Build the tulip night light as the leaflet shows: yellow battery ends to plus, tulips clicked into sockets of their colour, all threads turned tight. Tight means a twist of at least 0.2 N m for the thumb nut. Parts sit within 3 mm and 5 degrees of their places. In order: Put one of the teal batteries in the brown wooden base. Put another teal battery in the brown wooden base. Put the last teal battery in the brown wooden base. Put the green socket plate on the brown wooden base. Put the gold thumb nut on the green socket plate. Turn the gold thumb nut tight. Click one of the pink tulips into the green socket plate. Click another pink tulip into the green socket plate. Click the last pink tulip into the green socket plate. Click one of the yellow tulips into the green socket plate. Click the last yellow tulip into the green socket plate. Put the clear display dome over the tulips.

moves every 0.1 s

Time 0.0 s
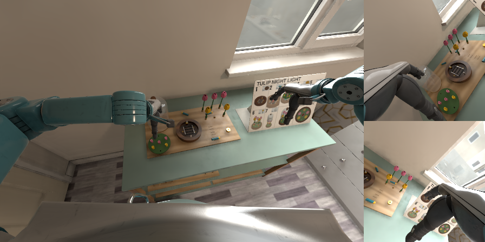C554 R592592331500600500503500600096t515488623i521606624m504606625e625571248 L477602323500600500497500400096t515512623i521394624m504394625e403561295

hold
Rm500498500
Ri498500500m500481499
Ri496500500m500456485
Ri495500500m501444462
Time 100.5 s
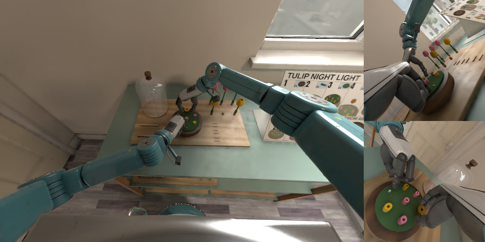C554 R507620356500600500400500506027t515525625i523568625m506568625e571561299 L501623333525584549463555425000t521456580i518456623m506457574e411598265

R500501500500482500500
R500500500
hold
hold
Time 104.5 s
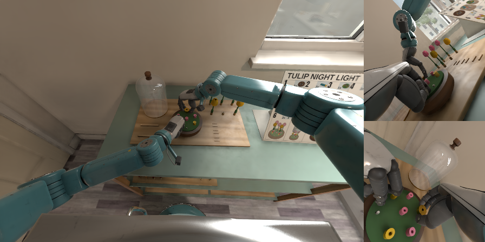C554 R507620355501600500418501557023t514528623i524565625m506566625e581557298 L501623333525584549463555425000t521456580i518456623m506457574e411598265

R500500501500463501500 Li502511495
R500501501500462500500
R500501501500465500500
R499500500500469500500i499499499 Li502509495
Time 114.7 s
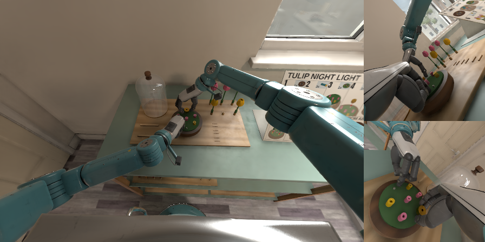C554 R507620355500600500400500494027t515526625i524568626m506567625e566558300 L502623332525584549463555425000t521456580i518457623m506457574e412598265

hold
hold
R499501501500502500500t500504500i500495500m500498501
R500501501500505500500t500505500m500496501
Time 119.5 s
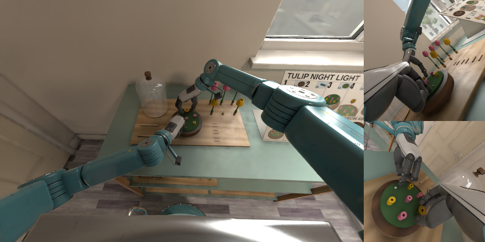C554 R507621355500600500400500491027t515526624i524568625m506568626e564558300 L501623332525584549463555425000t521456580i518457623m506457574e411598265

hold
hold
R500501501500502500500t500505500i500496500m500495500
R500501501500504500500i500495500
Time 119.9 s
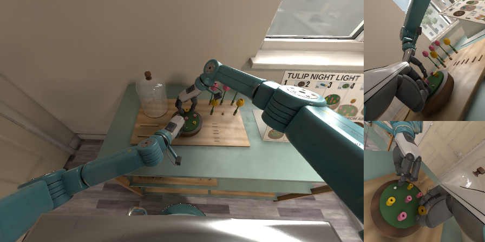C554 R507621355500600500400500493024t515527625i524566625m506566626e564558300 L502623332525584549463555425000t521456580i518457623m506457574e411598265

R501501501500510500500t500501500i499500500m500499500
R500501501500517500500t501510497i499497499m500496498
R501501501500526500500t502520494i499493498m500492496
R500501501500533500500t503527489i498487495m500488494
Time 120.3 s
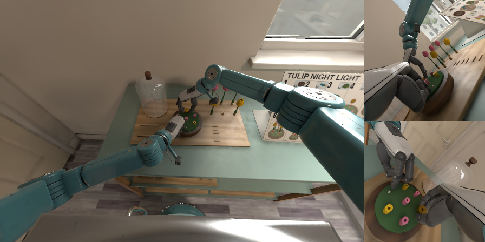C554 R507621355501600500402501522018t515531624i524564625m506563625e573558299 L501623332525584549463555425000t521456580i518457623m506457574e411598265

R499500501500536500500t504529488i498485495m500487494e526484499
R499500500500535500500i498484495m499486494
R499500500500534501500i498485495e511495498
R499500500499535501500t504527489i497486495m499487495
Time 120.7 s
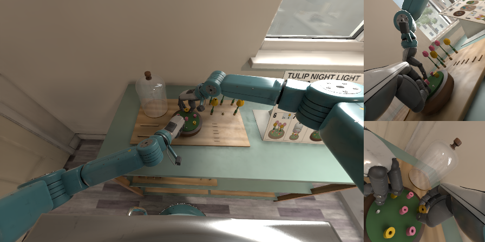C554 R507621355501600500425501567016t514532624i525563625m506563624e581553299 L501623332525584549463555425000t521456580i518457622m506457574e411598265

R499500501499538501500t504524491i497488496m500489496
R499500501500543500500t504520493i498490497m500491497
R500500502501548500500t504516495i499492498m500493498
R500500502500552500500t503514496i499493498m500494498
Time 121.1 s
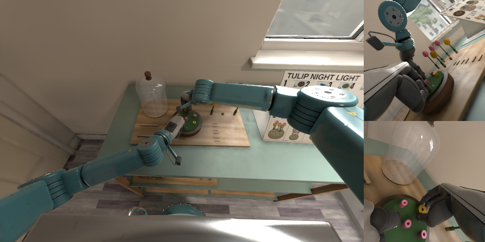C554 R507621355500600500479500598017t515531624i524563625m506563625e578557299 L501623333525584549463555425000t521456580i518457622m506457574e411598265

R500500502500556500500t503512497i499494498m500495498
R500500502500558499500t502510497i499495498m500496498
R500500501500554499500t503510497i499496499m500497499e448506501
R500500501500543499500t503511497
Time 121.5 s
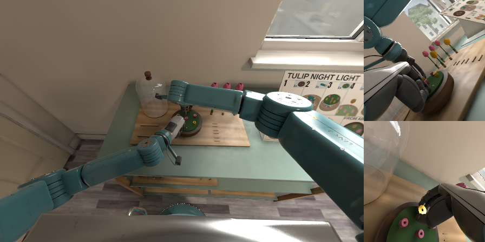C554 R507621355499600500547501588018t514530624i524563625m506563625e560562299 L501623332525584549463555425000t521456580i518457622m506457574e411598265

R501500501500529499500t504514496i499495499m500496498
R501500500499515499500t504517495i499494498m500494497
hold
Rt504517495i498493498m500494498
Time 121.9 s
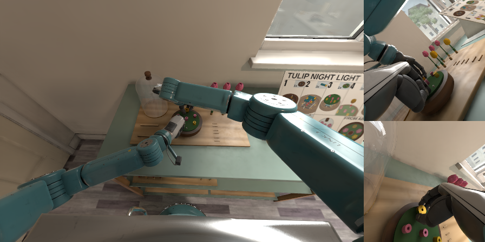C554 R507621355500600500569500573017t514530624i524563625m506562625e552562299 L501623332525584549463555425000t521456580i518457622m506457574e411598265

hold
Rt502511497i499495499m500496499
R501500501500497500500t500503499i500498499m500499499
R501500501500491500500t500499500i501500500m500501500
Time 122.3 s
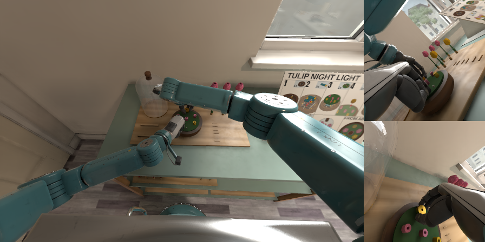C554 R507621355500600500566500575019t515529624i524564625m506563625e552562299 L502623332525584549463555425000t521456580i518457622m506457574e411598265

R501500502500479500500t500499500i500501500m500502500
R500501501500467500500t500499500i500502500m500503500
R500501501500457500500t499499500i500503500m500503500e542493502
R500501500499450500500i500502500
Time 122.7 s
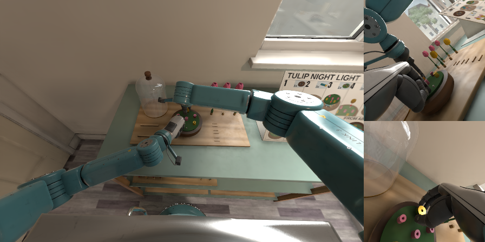C554 R507621356500600500521500598024t515526625i524566625m506566625e565561300 L501623332525584549463555425000t521456580i518457622m506457574e411598265

R500501500499447500500
R501501500499448500500t499500499e536489497
R500501500499451500500
R500501500499454501500t501499500i500501500m500501500e516483500
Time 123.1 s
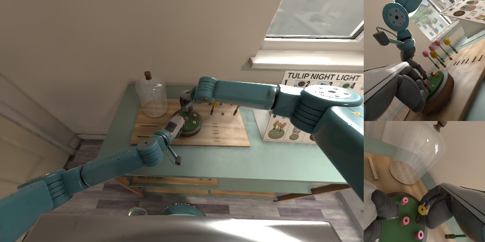C554 R507621355502600500457501590025t514526624i524566625m506567625e579556298 L501623332525584549463555425000t521456580i518457622m506457574e411598265

R500501500499459501500
R500500502500464501500
R499500501500466501500
R500500502500465501500
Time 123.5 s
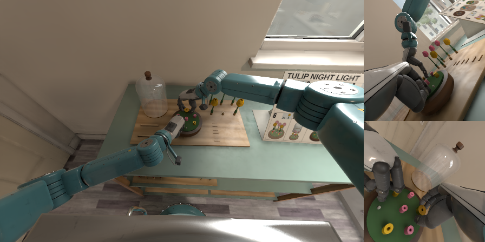C554 R507621355501600500413501549027t515525624i524567625m506567625e581554299 L501623332525584549463555425000t521456580i518457622m506457574e411598265

R500501501500463500500
R499501500500463500500
R499500500500466500500
R500500501500471500500
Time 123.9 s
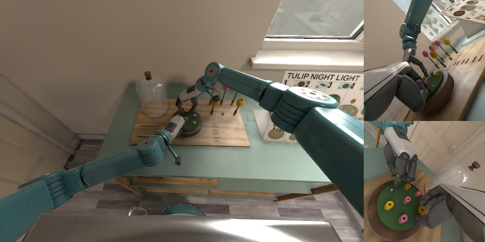C554 R507621355500600500400500506027t515525624i524567625m506567625e570559300 L501623332525584549463555425000t521456580i518457622m506457574e411598265

R500501500500482500500
hold
R500501501
hold
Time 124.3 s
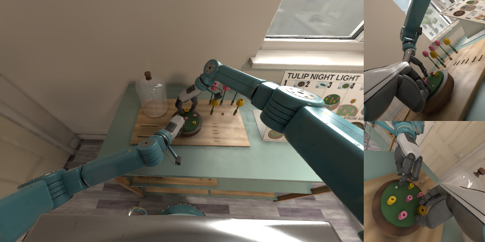C554 R507621355500600500401500490027t515525624i524567625m506567625e563558300 L501623332525584549463555425000t521456580i518457622m506457574e411598265

hold
R500501501500502500500t500502500i500498500m500499500
R500501501500505500500t500505500i500496500m500496500
R500501501500511500500t500505500i500496500
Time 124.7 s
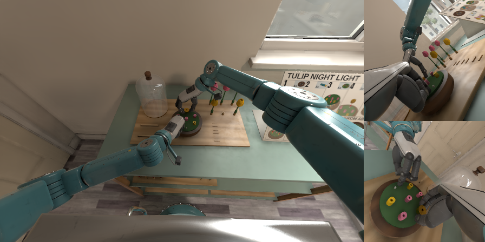C554 R507621355500600500400500493024t515527624i524566625m506566625e565559300 L501623332525584549463555425000t521456580i518457622m506457574e411598265

R500501501500517500500t500504499i499498500m500499500e524498499
R500501501500525500500t502520493i498491497m500492496
R500501501500532500500t504534485i497484494m499485493
R500500501500536500500t505535484i498482493m499485493
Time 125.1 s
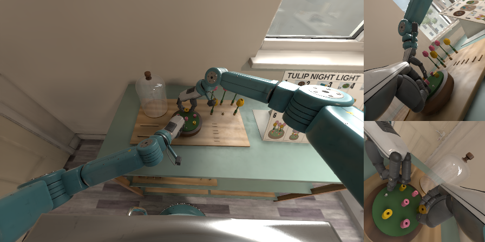C554 R507621356501600500406501534016t514532623i524564625m505562624e576557299 L501623332525584549463555425000t521456580i518457622m506457574e411598265

R499500500500536501500
R499500500500535501500t506531487m500488495e512495498
R499499500499534501500t506528489i496484495m501490496
R499500500499537501500t507524491i496487496m501492497
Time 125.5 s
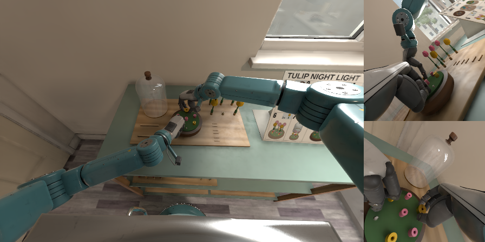C554 R507621355501600500434501575015t513532623i525564625m506562624e582554298 L501623332525584549463555425000t521456580i518457622m506457574e411598265

R498500501500542500500t506519494i497490497m501494498
R498500501500546500500t505514495i498491497m500496498
R498500501500551500500t504511497i499493498m500497499
R499500502500555500500t504509498i499494499m500499500
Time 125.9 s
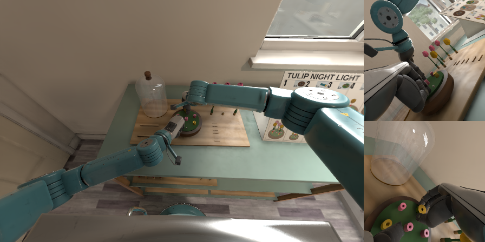C554 R507621355500600499497501600018t514530624i524564625m506562624e575558299 L501623332525584549463555425000t521456580i518457622m506457574e411598265

R499500502500558500500t504511497i498493498m500498499
R500500501500555499500t504515496i498493498m500497499e447507501
R500500501500544499500t504515496i499494498
R500500501500531499500t504517496i499493498m500495499
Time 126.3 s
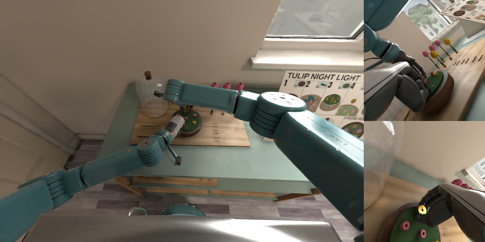C554 R507621355499600500561500579018t514530624i524562625m506562624e557562299 L501623332525584549463555425000t521456580i518457622m506457574e411598265

R501500500499517499500t505517495
hold
Rt505514496m500496498
Rt504511497i499494498m500497499
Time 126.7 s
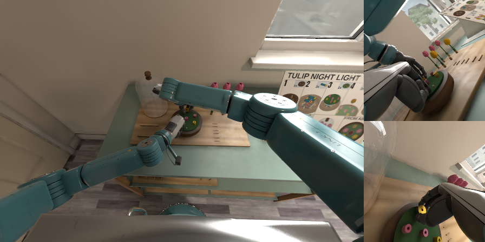C554 R507621355500600500568500573017t515530624i524563625m506562625e552562299 L501623332525584549463555425000t521456580i518457622m506457574e411598265

Rt502507498i499496499m500498499
R501500501499498500500t500502500i500499500m500499500 Li502510495
R501500501499492500500t499500500i500501500m500501500
R501501501499481499500t500499500i500501500m500502500
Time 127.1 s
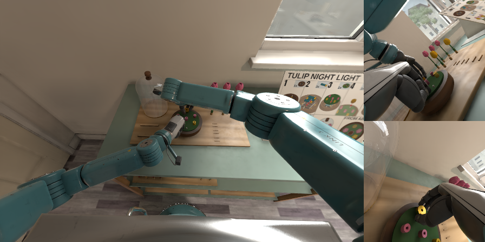C554 R507620355500600500562500579021t515528625i524564626m506563625e554562299 L501623332525584549463555425000t521456580i518457622m506457574e411598265

R500501501500469499500t500499500i500502500m500502500e532495503
R501501501500457500500t500499500i500503500m500503500
R501501500499450500500t500498499i500503500m500503500
R501501500499447500500e544491497
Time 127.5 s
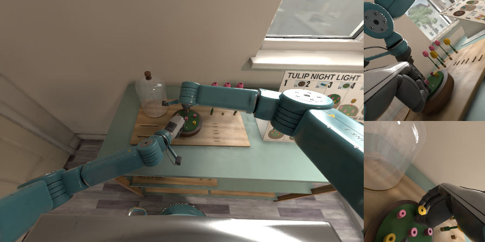C554 R507621355500600500503500600026t515526624i524567626m506567625e569560299 L501623332525584549463555425000t521456580i518457622m506457574e411598265

R501501500499448500500
R501501501499452500500i500501500e526486498
R500501501499455500500e516483500
R500500501499459501500
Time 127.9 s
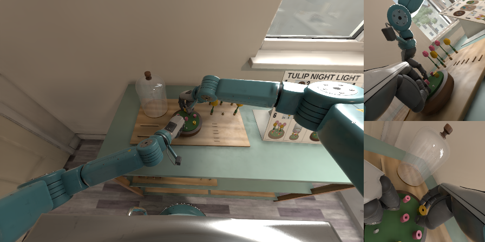C554 R507621355501600500438501578027t515525624i524568626m506567625e581554299 L501623332525584549463555425000t521456580i518457622m506457574e411598265

R501500502499463501500t500501501
R501500502499465501500
R500500502500465500500m500501500
R500501501500463500500
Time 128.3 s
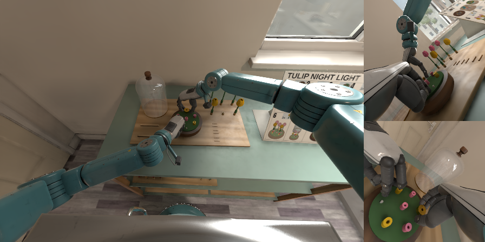C554 R507621355501600500410501543027t515526625i524568626m506567625e579555299 L501623332525584549463555425000t521456580i518457622m506457574e411598265

R500501501500462500500
R499501501500465500500
R499501500500470500500
R499500500500480500500
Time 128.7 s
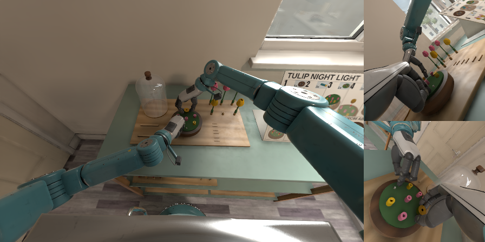C554 R507621355500600500400500491027t515526625i524568626m506568625e565558300 L501623332525584549463555425000t521456580i518457622m506457574e411598265

hold
hold
R501501501
R501501501500500500500t500503500i500498500
R500501501500501500500t500505500i500495500m500496501
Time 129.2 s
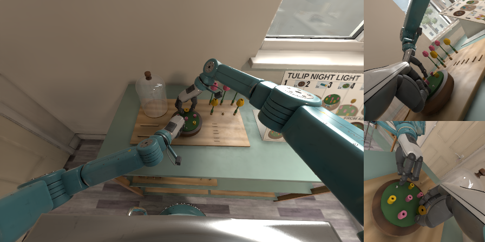C554 R507621355500600500401500487026t515527625i524568626m506568625e562558301 L501623332525584549463555425000t521456580i518457622m506457574e411598265

R500501501500503500500m500496501
R500501501500509500500t500502500m500495500
R500501501500515500500t501507498i499497499m500499499
R500501501500524500500t501513496i499495498m500497497
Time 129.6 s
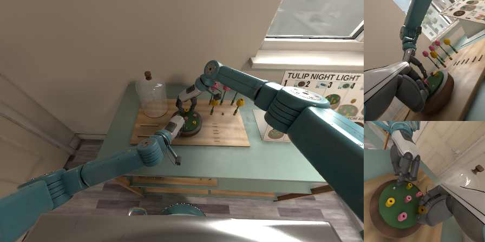C554 R507621355500600500400500497020t515529625i524564626m506564626e567559300 L501623332525584549463555425000t521456580i518457622m506457574e411598265

R500501501500533500500m500497498
R500501501500538500500e531488498
R499500501500537501500t502515495i498492498m500495498
R499500501500535501500t502519494i498490497m500493497e513489499
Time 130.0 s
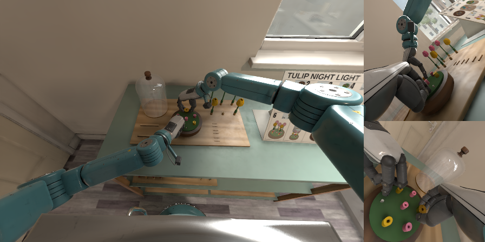C554 R507621355501600500409501543018t515531624i524564625m506564625e580555299 L501623332525584549463555425000t521456580i518457623m506457574e411598265

R499500501500535501500
R499500501500536501500t503520493i498489497m500493497
R499500501500537500500t503519494i498490497
R499500502500541500500
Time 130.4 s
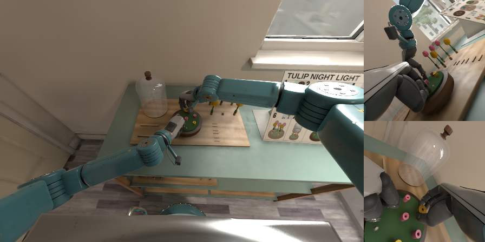C554 R507621355501600500447501585017t514532624i524564625m506564624e581555299 L501623333525584549463555425000t521456580i518457622m506457574e411598265

R500500502500546500500t503517494i498491497m500494498e479509503
R500500502500548500500
R500500502500548500500t503516495m500495498
R500500502500549500500t503516495i499492498e458508502
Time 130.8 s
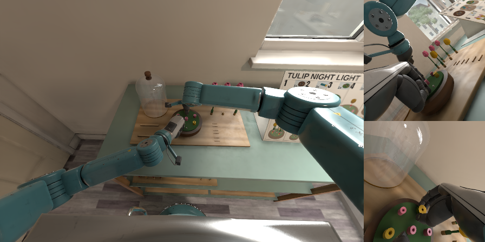C554 R507621355499600499511501599018t514531624i524563625m507564624e570559300 L501623332525584549463555425000t521456580i518457623m506457574e411598265

R501500502500548499500
R501500502500541499500t503517495
R501500501500531499500
R501500501500518499500
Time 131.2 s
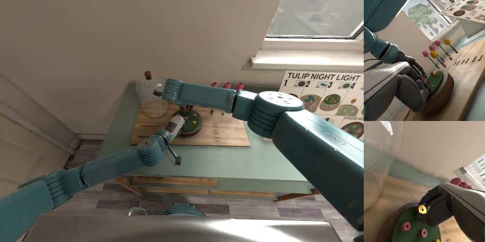C554 R507621355499600500564500577018t514531624i524563625m507564624e554561299 L501623332525584549463555425000t521456580i518457623m506457574e411598265

Rt503515496i499493498m499496499
hold
Rt504514496i499494498m500497499
Rt503511497i499495498
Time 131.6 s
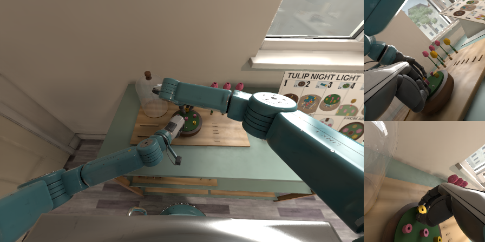C554 R507621355500600500568500573018t514531624i524563625m506564625e551561299 L501623332525584549463555425000t521456580i518457623m506457574e411598265

R501500501499498500500t501504499i499498500m500499500
R501500501499494500500t499500500i500501500m500501500
R501500502499483500500t500499500i500501500m500501500e518496503
R501501501499471499500t500499500i500502500m500502500
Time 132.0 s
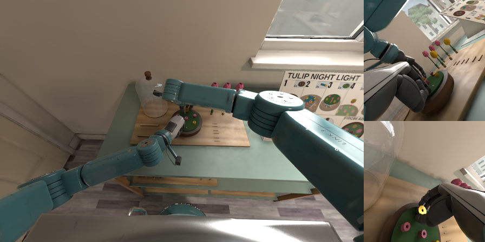C554 R507621355500600500555500584021t514528625i524564625m506565625e555561299 L501623332525584549463555425000t521456580i518457623m506457574e411598265

R502501501500459500500t500498500i500503500m500503500
R501501501500450500500i500503500e548492500
R501502500499446500500t499498499m500501500
R501501500499445500500m500499500e539488497
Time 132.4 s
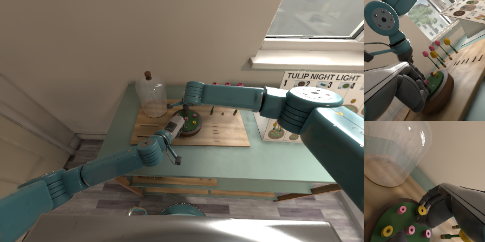C554 R507621355501600500496500600026t514526625i524567625m506568625e573558299 L501623332525584549463555425000t521456580i518457622m506457574e411598265

R501501500499450500500
R501501500499455500500t501500500m500499500e517484500
R500501501499459501500m500501500
R501500502500463501500
